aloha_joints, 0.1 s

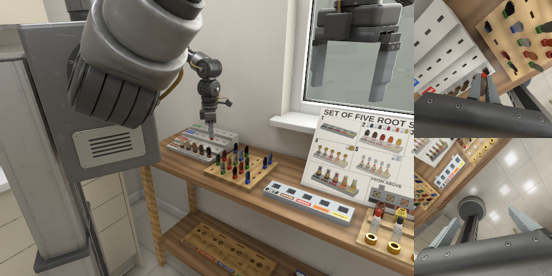R joints -30 140 50 117 -74 40 157, 430 -324 471, 0 0 -100, 0 -100 0, 110. L joints 93 47 -118 112 -65 -7 -50, 453 335 127, 0 0 -100, -38 -92 0, 11. Torso joints 826. Base. Camera 54 -639 584, 33 85 -41, 92 -38 -6
[1.631, 0.820, -2.063, 1.953, -1.137, -0.124, -0.867, 0.10, -0.516, 2.442, 0.876, 2.049, -1.299, 0.700, 2.739, 1.00, 0.826, 0.000, 0.000, 0.000]

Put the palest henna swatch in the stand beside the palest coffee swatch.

[1.658, 0.968, -2.095, 1.958, -1.130, -0.121, -1.197, 0.00, -0.515, 2.442, 0.877, 2.050, -1.299, 0.700, 2.740, 1.00, 0.826, 0.000, 0.000, 0.000]
